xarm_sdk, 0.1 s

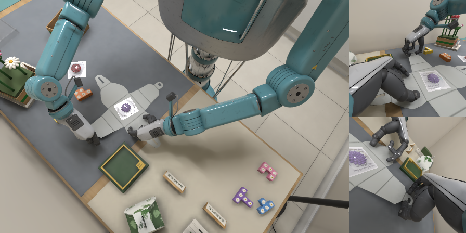R 534 -239 12, 8 -2 -100, 42 91 2, 13, tips 17 27 107, 17 65 108, 7 44 64. L 429 -112 14, -26 -60 -76, -91 41 -1, 32, tips 17 -14 124, 16 -79 125, 6 -44 73. Base. Camera 586 33 705, -32 -5 -94, -39 92 9
right.set_servo_cartesian([534.2, -239.1, 12.2, 179.0, 4.3, 154.8])
right.set_gripper_position(111)
right.move_thumb(17.1, 27.0, 107.0)
right.move_index(17.4, 65.0, 108.2)
right.move_middle(6.6, 44.2, 64.4)
left.set_servo_cartesian([428.7, -112.1, 14.2, -179.4, -40.9, -114.7])
left.set_gripper_position(286)
left.move_thumb(17.4, -13.8, 124.2)
left.move_index(16.1, -78.7, 125.3)
left.move_middle(6.3, -43.6, 73.2)
base.move(0.0, 0.0, 0.0)

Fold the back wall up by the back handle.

right.set_servo_cartesian([527.8, -236.7, 34.4, 178.9, 10.4, 154.8])
right.set_gripper_position(0)
right.move_thumb(17.1, 32.5, 104.3)
right.move_index(18.5, 56.9, 104.7)
right.move_middle(6.6, 45.2, 62.4)
left.set_servo_cartesian([427.7, -110.8, 9.2, -179.9, -40.6, -114.3])
left.set_gripper_position(312)
left.move_thumb(15.4, -11.9, 124.3)
left.move_index(15.7, -81.0, 125.5)
left.move_middle(6.3, -43.6, 72.6)
base.move(0.0, 0.1, 0.0)
